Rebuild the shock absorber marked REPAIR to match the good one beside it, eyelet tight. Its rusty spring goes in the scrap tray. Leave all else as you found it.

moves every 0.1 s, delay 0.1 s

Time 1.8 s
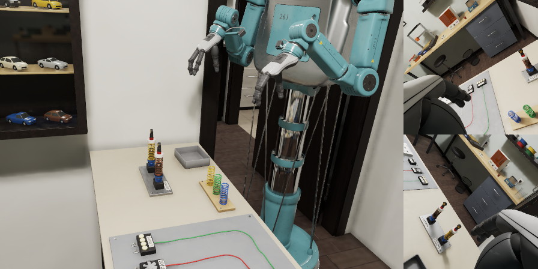C522 R510570579500600500423500436096t515488623i521606624m504606625e551564649 L558573509500600500577500564096t515512623i521394624m504394625e637563537

hold
B501503500
B503511500
B507522500
B510532500
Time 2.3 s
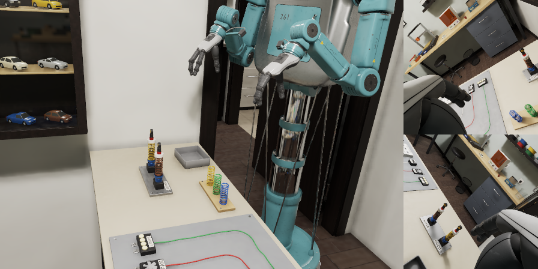C522 R511570577500600500423500436096t515488623i521606624m504606625e552564647 L559573507500600500577500564096t515512623i521394624m504394625e638563535

B513542500
B515549500
B517555500
B518559500
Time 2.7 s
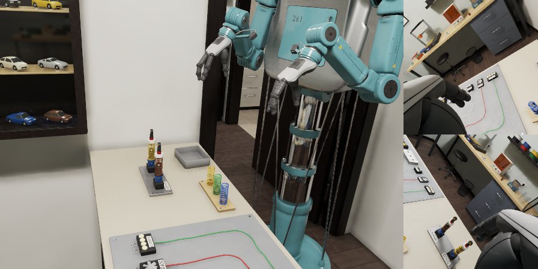C522 R519570557500600500423500436096t515488623i521606624m504606625e559564630 L567573487500600500577500564096t515512623i521394624m504394625e645563518

B518561500
B518561500
B518559500
B517555500
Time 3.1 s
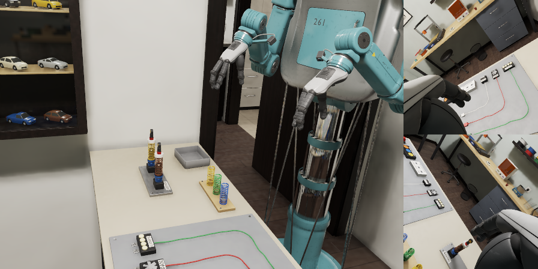C522 R530570531500600500423500436096t515488623i521606624m504606625e570564604 L579573461500600500577500564096t515512623i521394624m504394625e656563492

B516550500
B513542500
B510533500
B507524500
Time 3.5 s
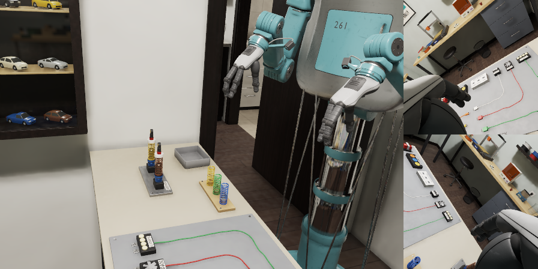C522 R539570510500600500423500436096t515488623i521606624m504606625e579564582 L587573440500600500577500564096t515512623i521394624m504394625e666563470

B504514500
hold
hold
hold
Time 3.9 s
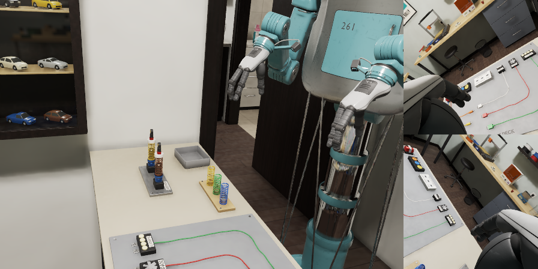C522 R541570505500600500423500436096t515488623i521606624m504606625e582564575 L590573435500600500577500564096t515512623i521394624m504394625e669563463

hold
hold
hold
hold
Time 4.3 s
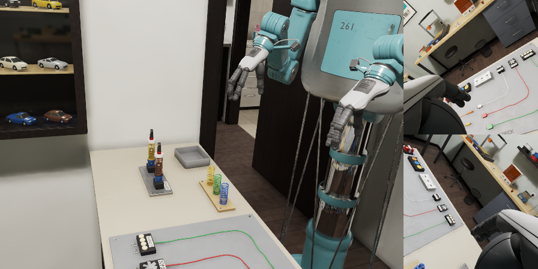C522 R541570506500600500423500436096t515488623i521606624m504606625e582564576 L589573436500600500577500564096t515512623i521394624m504394625e669563463

hold
hold
hold
hold
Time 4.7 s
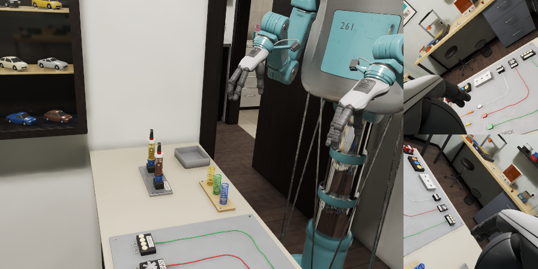C522 R541570506500600500423500436096t515488623i521606624m504606625e582564576 L589573436500600500577500564096t515512623i521394624m504394625e669563463

Ri501500500
Rm501500500
Ri502500500m502500500
Rm502500500
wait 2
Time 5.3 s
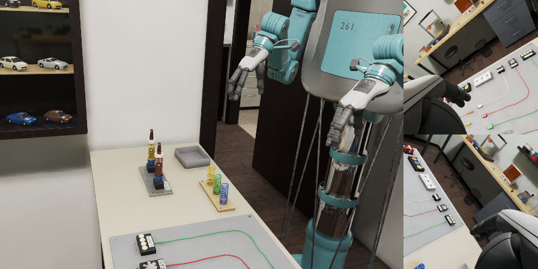C522 R541570506500600500423500436096t515488623i523605624m506606625e582564576 L589573436500600500577500564096t515512623i521394624m504394625e669563463

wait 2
R488499501500503500500t500504501i500493501m500496500e485496503
R473498502500507500500t500509501i500487501m500490500e475494502
R460497503500510500500t500511501i501486501m500488500
R453496504500512500500t500513500i501489500m500488500
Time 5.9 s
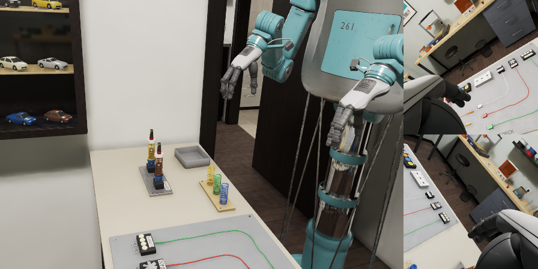C522 R531569507500600500418500443083t515497624i524593626m506597625e574562576 L589573436500600500577500564096t515512623i521394624m504394625e669563463

R449495504500513500500t500512500i500489500m500488500
R449495504500513500500t500512500i500489500m500488500
R449496504500514500500t500513500i500489500m500488500
R449496504500514501500t500511500i500488500m500488500
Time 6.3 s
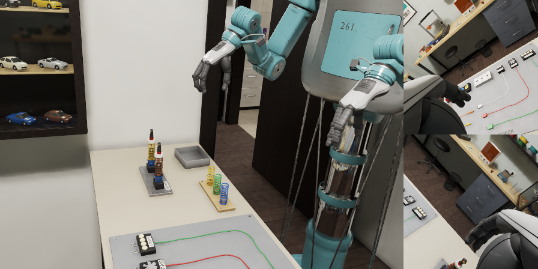C522 R512567509501600500409501457057t515510624i524581626m506584625e567559571 L589573436500600500577500564096t515512623i521394624m504394625e669563463

R449495504500513501500t500510500i500494500m500489500
R449495504500513501500t500508500i500495500m500495500
R449495504500513501500t500503500m500496500
R451496504500513501500t500499500m500499500
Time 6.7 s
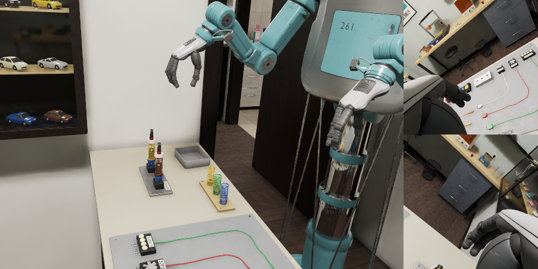C522 R490566511501600500403501476035t515522625i524571626m506572625e557554565 L589573436500600500577500564096t515512623i521394624m504394625e669563463

R459497504500511501500t500503499i500497499m500496499
R471497502500508501500t500502500i500500499m500499500
R485498501i500501500
hold
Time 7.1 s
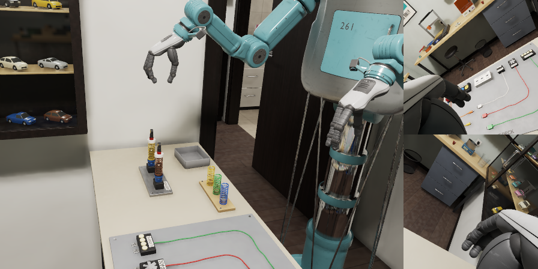C522 R475564513501600500400501490031t515523624i524569625m506570625e549547560 L589573436500600500577500564096t515512623i521394624m504394625e669563463

hold
hold
R500502500500500500500 L500501500
R500506499e500505499 L500506500e499506502
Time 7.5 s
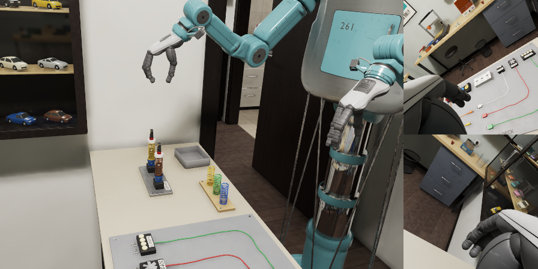C522 R474564513500600500400500490032t515523624i524571625m506570625e548546560 L589573436500600500577500564096t515512623i521394624m504394625e669563463

R500512499e501512498 L500512500e499513503
R500517500e501519497 L500517500e498519502
R500521500e502523497 L500521500e499522503
R500527500e503525497 L500527500e501523504
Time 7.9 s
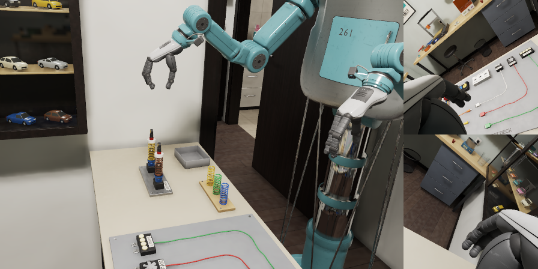C522 R474570513500600500400500491032t515523624i524571625m506570625e549551559 L589579436500600500577500564096t515512623i521394624m504394625e668568464

R500526500e502524498 L500526500e501522503
R500523500e501523498 L500522500e499522502
R500520500e500522497 L500520500e498522501
R500521500e500523497 L500521500e499522501
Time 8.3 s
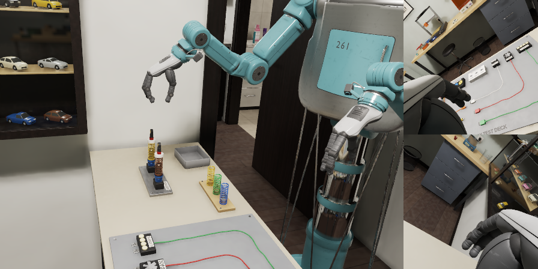C522 R474581513500600500400500490032t515523624i524571625m506570625e550562558 L589590436500600500577500564096t515512623i521394624m504394625e669577466

R500521500e500523498 L500522500e499522501
R500522500e500523498 L500522500e499522501
R500522500e500523498 L500522500e499522501
R500521500e500523498 L500521500e498522501
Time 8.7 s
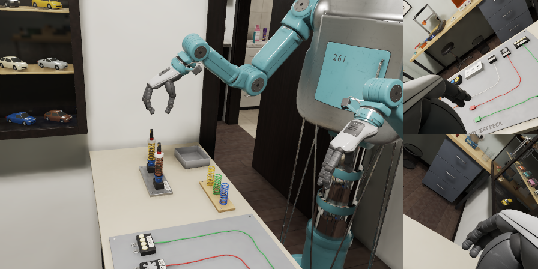C522 R474590513500600500400500491032t515523624i524571625m506570625e550572557 L589599436500600500577500564096t515512623i521394624m504394625e668587466

R500521500e499523498 L500520500e498522501
R500522500e500523497 L500521500e498522501
R500521500e500523497 L500522500e498522501
R500521500e500523497 L500522500e498522501
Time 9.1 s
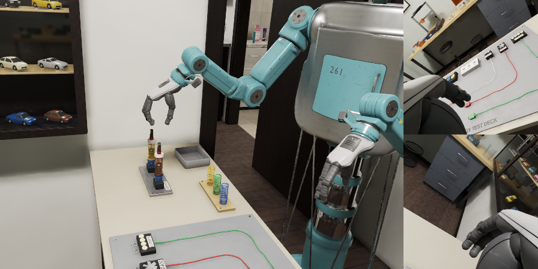C522 R474600513500600500400500491032t515523624i524571625m506570625e550582556 L589608436500600500577500564096t515512623i521394624m504394625e668597467

R500520500e499523497 L500520500e498522501
R500519500e499523496 L500519500e497522501
R500515500e498522495 L500516500e495522500
R500510500e498517495 L500511500e495517500
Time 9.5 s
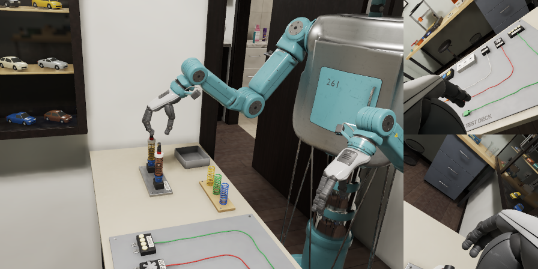C522 R474609513500600500400500490032t515523624i524571625m506570625e550594555 L589618436500600500577500564096t515512623i521394624m504394625e667609467

Re500508497 Le497509501
hold
hold
hold
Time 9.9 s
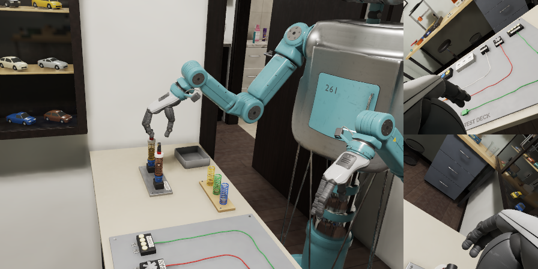C522 R474609513500600500400500491032t515523624i524571625m506570625e549596554 L589619436500600500577500564096t515512623i521394624m504394625e666611468

hold
R500511503500501500500t500502500i500498500m500498500e501503507
R500520505500502500500t500503500e503506512
R500522505t500508498i499496499m500496499e503505513
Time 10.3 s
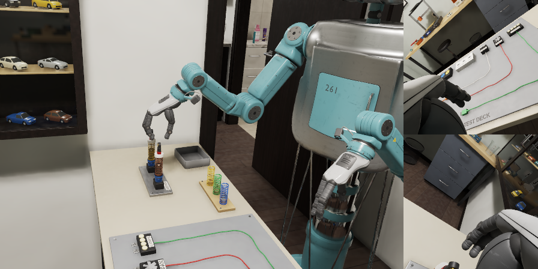C522 R474613514500600500400500492030t515524624i524570625m506569625e550597555 L589619436500600500577500564096t515512623i521394624m504394625e666611468

R500519502t499500500i500499500m501500500e503504510
R500512500t500498500m500501500
hold
hold
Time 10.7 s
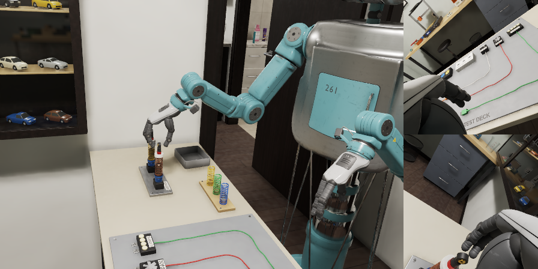C522 R474619515500600500400500492027t515526624i524568625m506568625e551599559 L589619436500600500577500564096t515512623i521394624m504394625e666611468

hold
R500499500
R499499500
R499499500
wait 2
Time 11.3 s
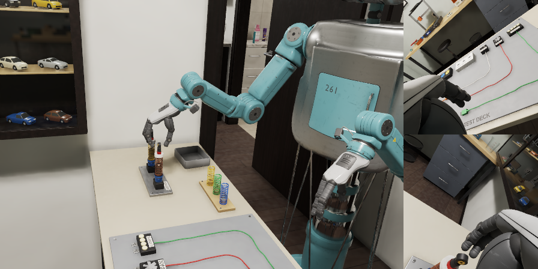C522 R474619515500600500400500492028t515525624i524568625m506569625e551599559 L589619436500600500577500564096t515512623i521394624m504394625e666611468

Rt500504500i500495500m500495500
hold
Rt500504500i500495500m500495500
Rt500503500i500495500m500495500
Rt500503500i500495500m500495500
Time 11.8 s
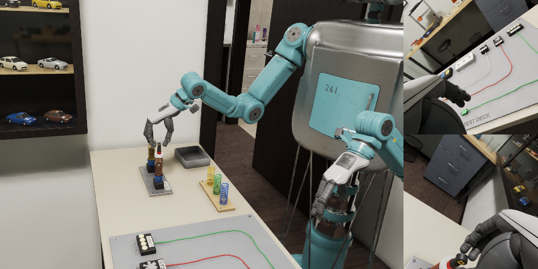C522 R474619515500600500400500492019t515529624i524563626m506563625e551599559 L589619436500600500577500564096t515512623i521394624m504394625e666611468

Rt500503500i500494500m500495500
Rt500504500i500494500m500495500
Ri500494500m500495500
Rt500504500i500494500m500495500
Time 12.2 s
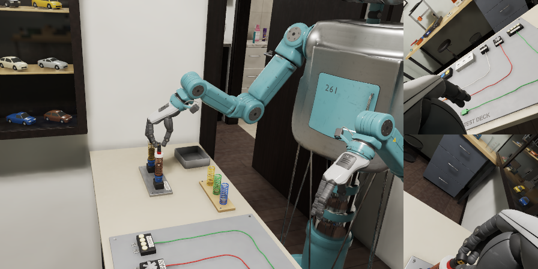C522 R474619515500600500400500492008t516533624i524556626m506557625e551599559 L589619436500600500577500564096t515512623i521394624m504394625e666611468

Rt499504500i500499499m500495500
Rt499504500m500496500
Rt500504500i499500499
R500500500500492500500t500502499i499496499m500499499
